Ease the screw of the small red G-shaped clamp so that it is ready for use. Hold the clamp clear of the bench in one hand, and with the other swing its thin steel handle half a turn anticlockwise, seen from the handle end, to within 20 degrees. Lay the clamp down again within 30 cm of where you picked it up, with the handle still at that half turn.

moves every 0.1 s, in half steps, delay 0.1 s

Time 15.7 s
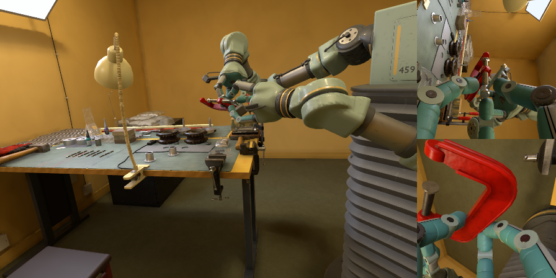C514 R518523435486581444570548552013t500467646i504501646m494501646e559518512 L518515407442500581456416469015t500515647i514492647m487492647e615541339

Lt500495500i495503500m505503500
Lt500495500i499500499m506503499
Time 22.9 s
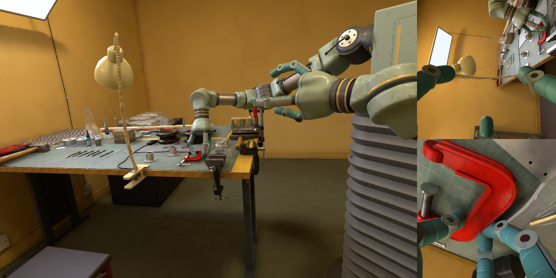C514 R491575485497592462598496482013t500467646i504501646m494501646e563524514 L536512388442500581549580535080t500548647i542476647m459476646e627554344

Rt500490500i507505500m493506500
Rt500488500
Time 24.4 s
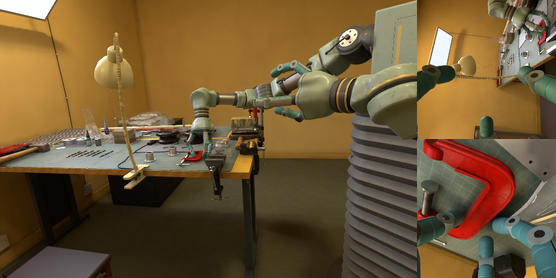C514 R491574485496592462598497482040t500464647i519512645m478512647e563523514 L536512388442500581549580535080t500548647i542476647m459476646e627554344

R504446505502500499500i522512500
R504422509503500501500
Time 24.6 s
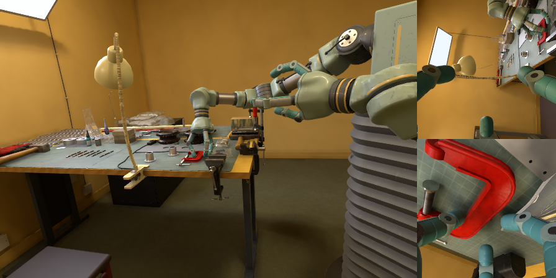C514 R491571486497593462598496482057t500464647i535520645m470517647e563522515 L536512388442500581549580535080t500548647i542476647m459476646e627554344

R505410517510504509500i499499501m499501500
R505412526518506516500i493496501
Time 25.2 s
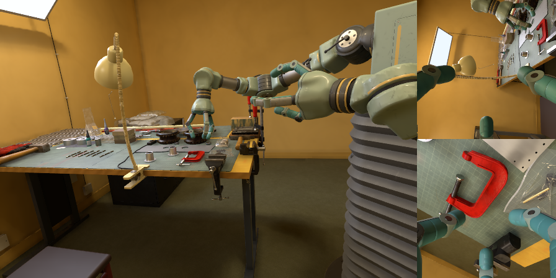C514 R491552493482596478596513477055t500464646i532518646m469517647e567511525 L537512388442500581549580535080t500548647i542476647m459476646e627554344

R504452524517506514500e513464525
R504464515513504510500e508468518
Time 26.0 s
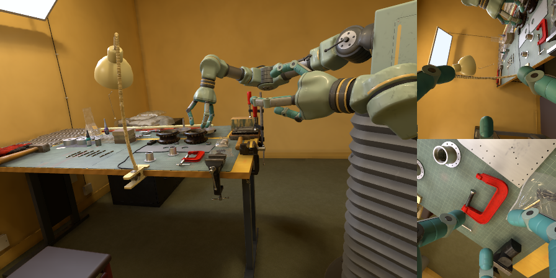C514 R490545497474596487594522476055t500464646i531518646m469517647e569505529 L536512388442500581549580535080t500548647i542476647m459476646e627554344

hold
hold
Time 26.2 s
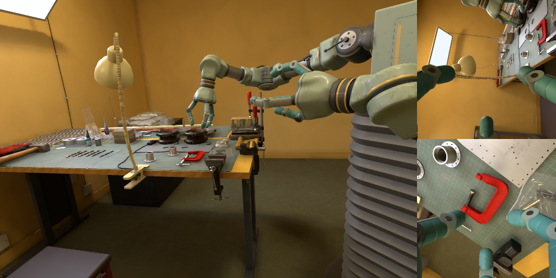C514 R490545497474596487594522476055t500464646i531518646m469517647e569505529 L536512388442500581549580535080t500548647i542476647m459476646e627554344

hold
hold
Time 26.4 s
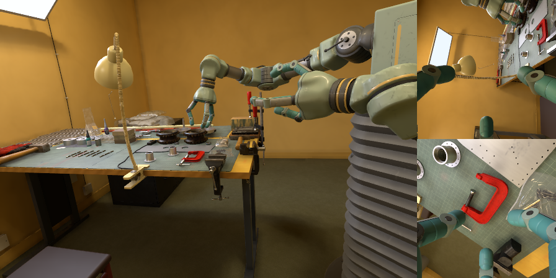C514 R490545497475596487594522476055t500464646i531518646m469517647e569505529 L536512388442500581549580535080t500548647i542476647m459476646e627554344

hold
hold
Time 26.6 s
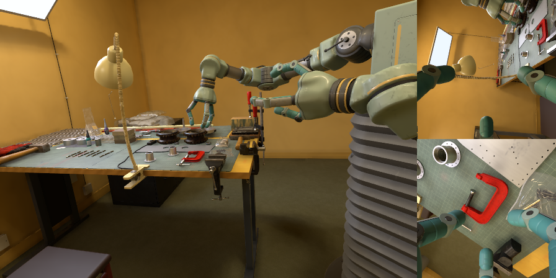C514 R490545497475596487594522476055t500464646i531518646m469517647e569505529 L536512388442500581549580535080t500548647i542476647m459476646e627554344

done
